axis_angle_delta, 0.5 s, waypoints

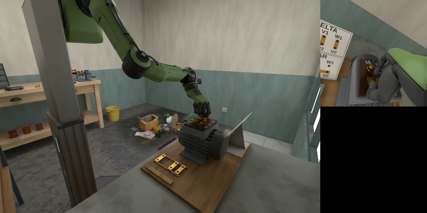R 334 -544 191, -1 -8 -100, -38 -92 8, 9, tips 18 30 106, 18 64 108, 7 44 67, -10 41 59. Base. Camera -271 -861 469, 68 66 -32, 70 -72 -1

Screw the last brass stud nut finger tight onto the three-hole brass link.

position: 0.0 -0.3 0.0; rotation: -0.06 0.16 0.99 59.7; gripper: 0.0; thumb: 0.0 0.5 0.1; index: 0.1 -0.7 0.0; middle: -0.1 -0.1 0.8; ring: 0.0 -0.1 0.6
base: 0.0 0.0 0.0
